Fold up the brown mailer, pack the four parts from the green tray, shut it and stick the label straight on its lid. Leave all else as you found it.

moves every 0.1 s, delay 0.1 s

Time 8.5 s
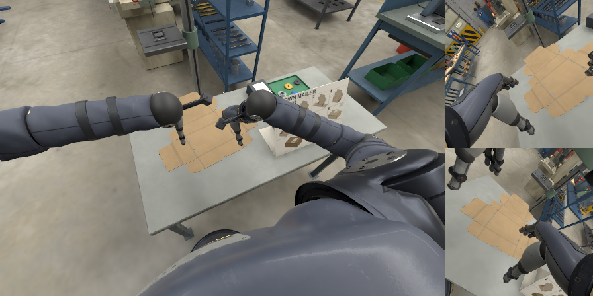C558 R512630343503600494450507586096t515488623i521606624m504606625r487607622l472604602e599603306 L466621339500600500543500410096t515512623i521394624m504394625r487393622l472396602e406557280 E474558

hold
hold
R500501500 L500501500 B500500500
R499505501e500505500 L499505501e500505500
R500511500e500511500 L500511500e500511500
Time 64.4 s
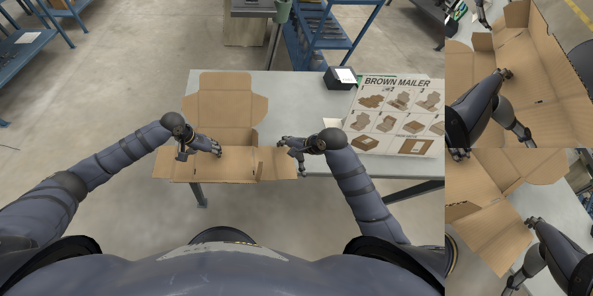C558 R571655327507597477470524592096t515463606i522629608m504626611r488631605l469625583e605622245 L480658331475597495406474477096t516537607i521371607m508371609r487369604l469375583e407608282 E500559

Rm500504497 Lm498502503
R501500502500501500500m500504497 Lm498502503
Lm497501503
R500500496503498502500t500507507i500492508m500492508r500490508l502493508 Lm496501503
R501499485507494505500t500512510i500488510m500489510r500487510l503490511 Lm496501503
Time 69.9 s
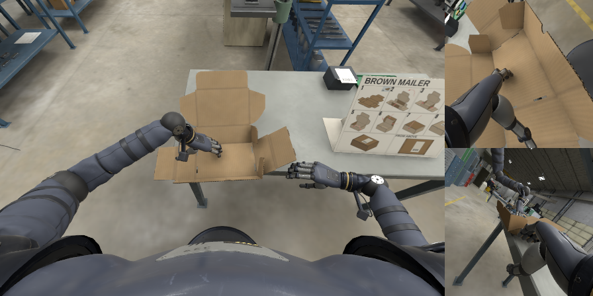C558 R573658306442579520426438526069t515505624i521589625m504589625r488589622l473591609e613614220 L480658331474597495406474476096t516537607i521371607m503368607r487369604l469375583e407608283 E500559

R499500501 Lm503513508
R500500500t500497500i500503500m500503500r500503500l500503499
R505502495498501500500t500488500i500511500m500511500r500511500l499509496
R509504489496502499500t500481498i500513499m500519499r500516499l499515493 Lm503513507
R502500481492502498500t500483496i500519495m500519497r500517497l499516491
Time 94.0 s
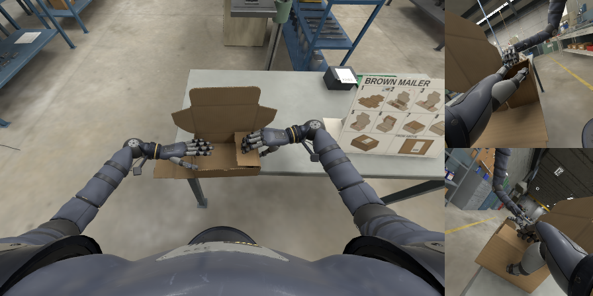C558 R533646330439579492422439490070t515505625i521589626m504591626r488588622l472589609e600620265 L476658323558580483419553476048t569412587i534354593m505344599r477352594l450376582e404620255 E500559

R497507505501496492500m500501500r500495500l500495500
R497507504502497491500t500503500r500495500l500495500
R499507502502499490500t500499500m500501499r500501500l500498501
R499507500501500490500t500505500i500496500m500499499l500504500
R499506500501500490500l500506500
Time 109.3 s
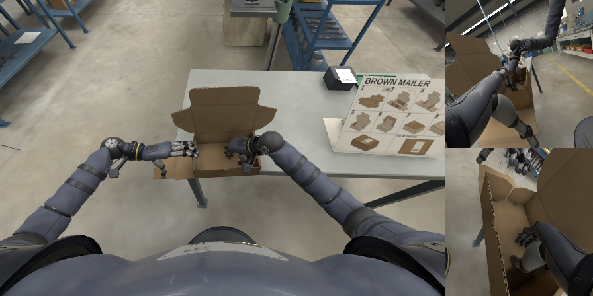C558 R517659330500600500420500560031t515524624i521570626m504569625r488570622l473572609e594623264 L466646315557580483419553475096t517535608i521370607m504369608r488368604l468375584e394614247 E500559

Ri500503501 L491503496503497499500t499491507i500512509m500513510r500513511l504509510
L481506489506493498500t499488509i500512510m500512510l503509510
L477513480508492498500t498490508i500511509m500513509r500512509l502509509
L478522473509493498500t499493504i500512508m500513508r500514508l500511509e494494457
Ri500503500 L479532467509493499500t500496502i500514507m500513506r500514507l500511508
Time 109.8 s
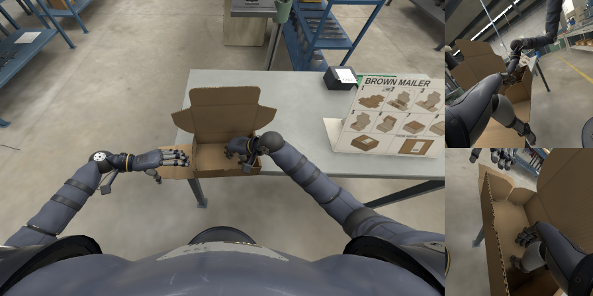C558 R517659330500600500420500560031t515524624i521570626m504569625r488570622l473572609e594623264 L459650309560580496422557473096t515524617i521383618m504385620r488383616l472386595e391613236 E500559

L479538462510492500500t500496502i500514506m500513504r500513504l500510507
L478543462510492501500t500495502i500512503m500512501r500511502l501510506
L478546467509491501500t500493504m500512500r500513500
Ri501502501 L480546478506492501500t500492504i500512500m500512500r500512500l500508504
L483542488503493501500t500490504i500505500m500505500r500505500l500508503
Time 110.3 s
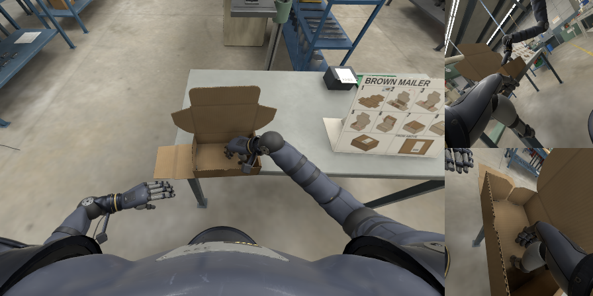C558 R517659330500600500420500560031t515524624i521570625m504570625r488570622l473572609e594623264 L445675290558578521427562471093t515514622i521405625m504407625r488407621l472403606e399614209 E500559

L485534500501493501500t500488502i500505500m500504500r500504500l500504502
L488525510500493501500t500490501i500503500l500503501e508509510
Ri500501500 L496515519499495501500t500489500
L505507526t500494501i500504500m500503500
L511503529t500499500i500501500m500501500
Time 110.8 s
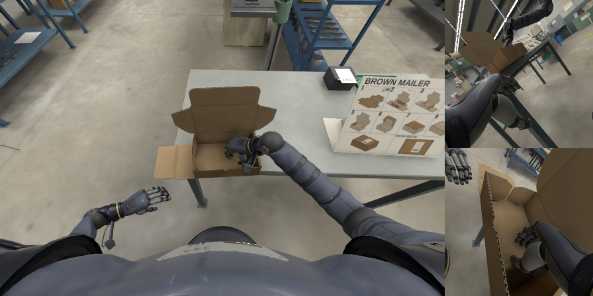C558 R517659330500600500420500560031t515524624i521570625m504569625r488570622l473572609e594623264 L441687296555579527430562465071t515498625i521412625m504411625r488411621l472409608e405620215 E500559

R502506499499500499500 L511500527t500497500i500502500
L503488518t500487500i500506500m500502500
Rt500501500 L493474507t500497500i500499500m500499500
Rt500506500i499498500m500498500 L489468500l500501500
Rt500510498i499495499m500497499 L491468500e482484490
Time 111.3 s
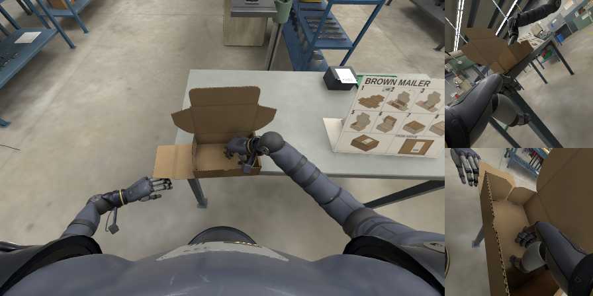C558 R517660330500600500420500560030t515524624i521570625m504569625r488570622l473572609e594623264 L441678304555579527429561465065t515493625i521413625m504412625r488411621l472409608e402618217 E500559

L494468502500502500500l500499500
Rt500505499m500499500 L496468503500504500500r499500500l500499500
Rt500493502i500501501m500503501 L498467506500505499500
L500466509500507499500m499500500
Ri501503502 L504465514500510500500
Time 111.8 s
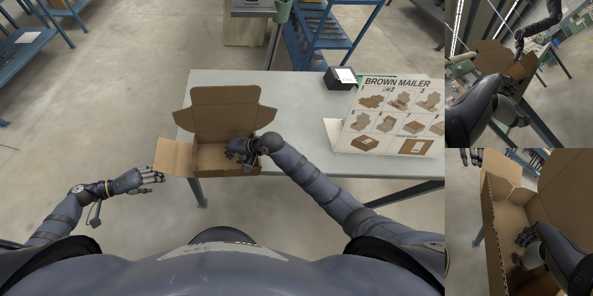C558 R517660331500600500420500560024t515529624i520568625m504568625r488570622l473572609e594623264 L440660306557579522427561470068t515494625i521412625m505412625r487411621l472409609e392611218 E500559

Rt499494501m500502501 L509465519500512500500m499499500e484492529
L515466524500513499500e487495538
Rt500498500i501501500m501500500 L520467527500514499500m499498500
Ri501500500m500499500 L524471528500513500500
Rt500501500 L526477526499512500500
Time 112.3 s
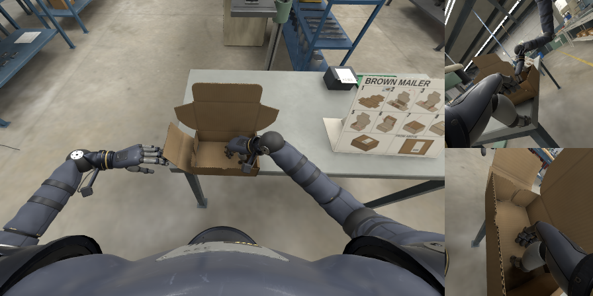C558 R517659331500600500420500561032t515524624i521570626m504570626r488570622l473572609e594623263 L449642318561579508422561490068t515495625i521412625m504412625r487411621l472409609e388609239 E500559

L527483521499511500500m500498500
Ri500499500 L527487516500509500500
Rm500500499 L525492512500506500500
L524495508500503500500m500498500
Ri501498500 L522497505501503500500
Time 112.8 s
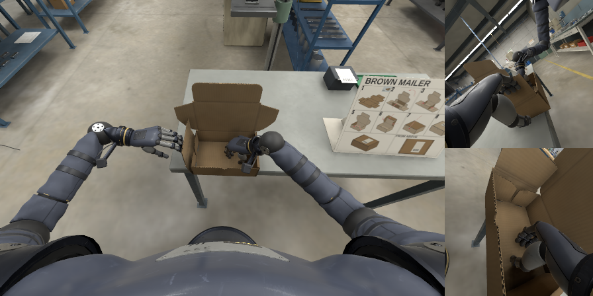C558 R517659331500600500420500561031t515524625i521571626m504569625r488570622l473572609e594623263 L463635325561579498421561501068t515495625i521412625m504411625r487411621l472409609e394613255 E500559

L521498504500503500500
L519501503
Ri500497499 L516503502
Ri500497499 L515504501
Rt500502499 L516506500m500499500
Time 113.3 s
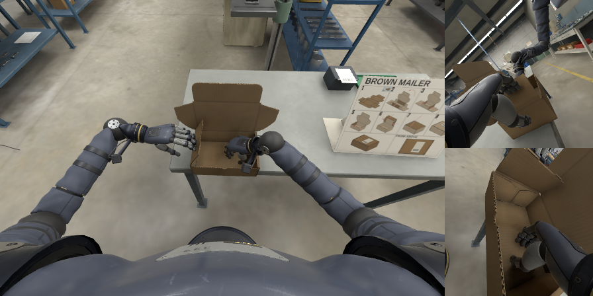C558 R517659331500600500420500560030t514524624i521569625m504569625r488570622l473572609e594623264 L472636327561579497421561503067t515495625i521413625m504411625r487411621l472409609e399615259 E500559

Rm500500501 L516509501i500498500
L514511501
Rt502501500 L512512501
L511514500500500500500
Ri500499501 L508516501i500501500m500498501
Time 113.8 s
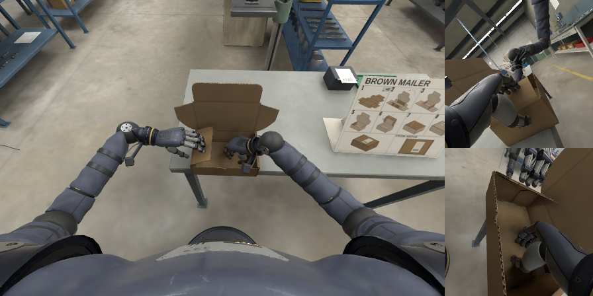C558 R517659331500600500420500560029t514525624i521568625m504569625r488570622l473572609e594623264 L479641327562579497421562503068t515495625i521411625m504411625r487411621l472409609e403618260 E500559

L506517501
Rt502500501 L504512500
Rt500500501m500501500 L502505500
Rt499499500i500501500 Lt500501500m500499500r500501500l500501500
Rt499499500 Lt500496500i500503500m500501500r500505500l500505501
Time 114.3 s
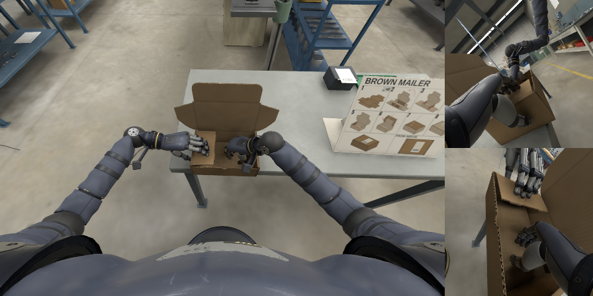C558 R517659330500600500420500560028t516525624i521568626m504569625r488570622l473572609e594623264 L481646327562579497421562503069t515495625i521411625m504409626r487411621l472409609e405620260 E500559

Lt500493500i500504500m500502500
L501503503501503503500
Rt499498500 L502506507501505507500i500505501m500503500r500502500l500502500
L503507508501505509500t500495500i500506501m500503500r500502500l500502500
Ri500501500 L503508507501504510500t499495500i500506500r500503500l500502500
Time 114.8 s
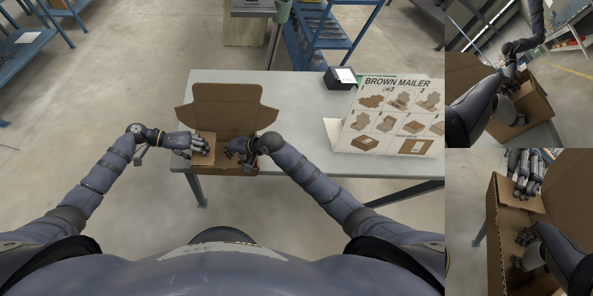C558 R517659331500600500420500560029t516525624i521568625m504569625r488570622l473572609e594623264 L481648328555584494417555508062t516491625i521414626m504412626r487416621l472415609e406619265 E500559

L502507507501503510500t498495500m500502500l500502500e499492515
Rt498498501i500502501 L501506507501502510500t498494499i500504499m500503499r500503500l500502500
Rt498497501 L501506507501502511500i500504500r500503500l500502500
L501505506502503512500t499495500i499506500m500503500r500503500l500503500
L501505505502502513500t499496500i499507500m500503500r500504500l500503500
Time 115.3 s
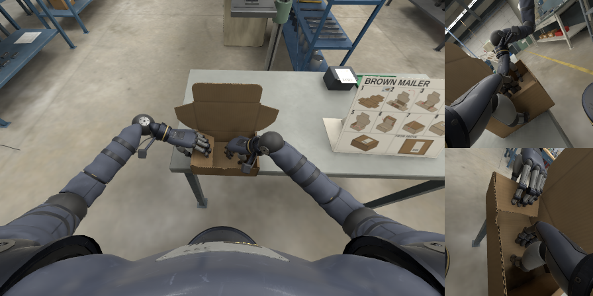C558 R517659331500600500420500560029t515525624i521569625m504570625r488570622l473572609e594623264 L481651331537593494408537514054t516485624i522418625m504416625r487421621l472419609e406615272 E500559

L501506503502500513500t499496500i499507500m500503500l500503500
L501506501502500512500t499496500i500507500m500503500r500503500l500503500
Rt499496500 L500505501502500510500t499496500m500503500r500503500l500503500
L499505501502500509500t500495499i500505499m500504500r500503500l500503500
Ri501503500 L499505501501500509500t500495499i500505499m500504500r500503500l500503500
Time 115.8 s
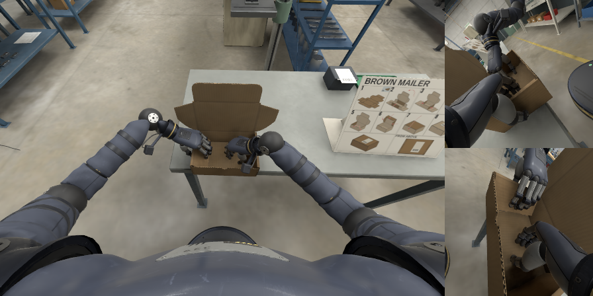C558 R517659330500600500420500560030t515524624i521568625m504570625r488570622l473572609e594623264 L480654332516599497403517515043t515480624i521424625m504421625r487426622l472424609e406612276 E500559

L499505501501500508500i499505500r500503500l501503500
Ri501503501 L499504501501500507500t500497500i500505500m500502500r500503500l501503500
L498504500501500506500t500496500i500505500m500502500
L498504501501500505500t500496500m500503500r500502500l500502500
Rt499499501 L498504501501500505500t501495500i500504500m500503500r500503500l500503500
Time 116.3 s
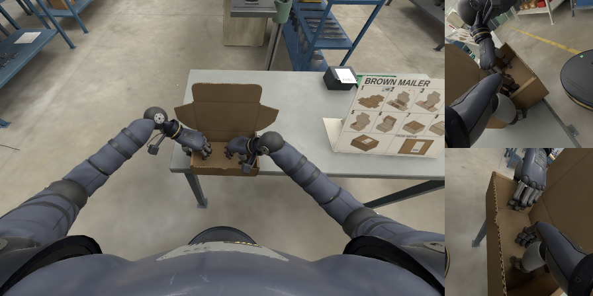C558 R517659331500600500420500560032t515523624i521569625m504570625r488570622l473572609e594623264 L479656332504600499401504515033t515475624i521429625m504425625r487430621l473428609e406611278 E500559

Rt499500501 L498504501500500505500t501494499i500505500m500503500r500503500l500503500
L497504501500500504500t501493498i500506499m500504499r500503500l500503500
L497503501500500503500t500493499i499507499m500504500r500503500l500503500
Ri500502500 L496504501501500503500t500493498i499509498
Rt499500500 L496505501t500493498i499510498m500503500
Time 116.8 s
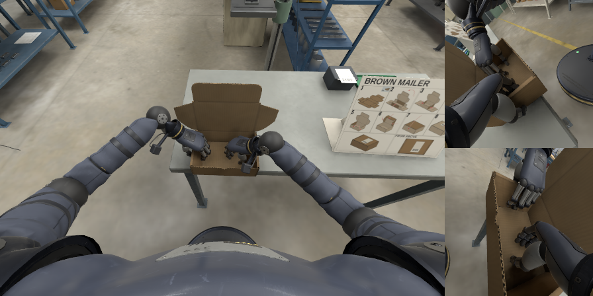C558 R517659331500600500420500560031t515524625i521570626m504570625r488570622l473572609e593623264 L478657332497600500401497515025t516470623i521429625m504430625r487433622l473432609e406611279 E500559

Rt500500499 L495505501500500502500t501492498i500511498m500503499r501503499
Ri500501500 L494505502t501491498i500512498
Rt500499500 L494506502500500502500t501490498m500503499
L495505501500500502500t501489497i499513497m500503499
hold
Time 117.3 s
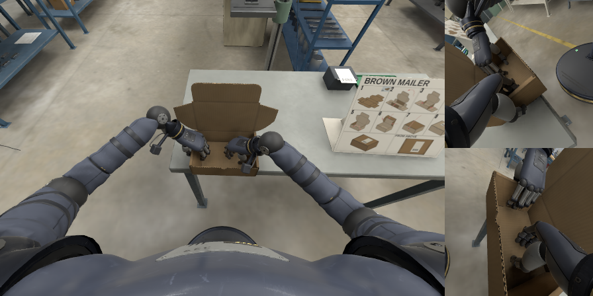C558 R516660331500600500420500560031t515524624i521571625m504569625r488570622l473572609e593623264 L477657332496600501401496515023t516468623i521430625m504431624r488434621l473433609e406610279 E500559

Ri499500500 Lt501488496i499514497m500504499
Ri499499501 Lt501487496
L496503502t501486495i500515496
Rt501500500 L496502502t501485495m500505499
L496502502t501484495i500516496r500503499
L496501501t501483494i499517496m500505498
Rt501500500 Lt502482493
